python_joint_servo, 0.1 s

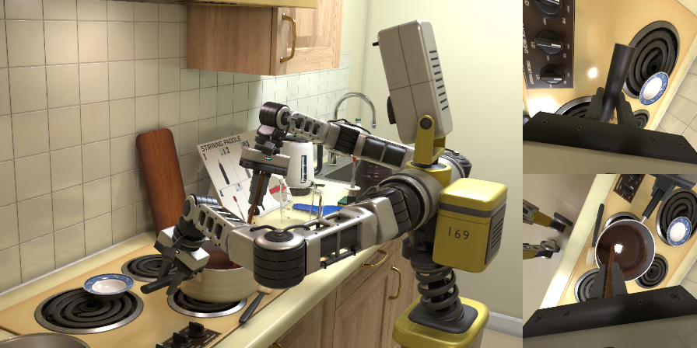R joints 100 -7 -73 74 -87 94 -52, 404 150 242, 7 23 -97, 70 69 21, 9. L joints 67 80 -68 109 -108 71 122, 466 402 93, 41 4 -91, 91 1 42, 23. Torso joints 466. Base. Camera -375 1341 673, 52 -81 -25, -83 -55 4
right.servo_j([1.742, -0.122, -1.274, 1.293, -1.521, 1.642, -0.915])
right.gripper.move(0.009)
left.servo_j([1.168, 1.400, -1.181, 1.907, -1.883, 1.231, 2.126])
left.gripper.move(0.023)
torso.move(0.466)
base.move(0.000, 0.000, 0.000)

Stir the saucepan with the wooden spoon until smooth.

right.servo_j([1.739, -0.165, -1.272, 1.231, -1.510, 1.636, -0.934])
right.gripper.move(0.000)
left.servo_j([1.168, 1.400, -1.181, 1.906, -1.885, 1.231, 2.136])
left.gripper.move(0.017)
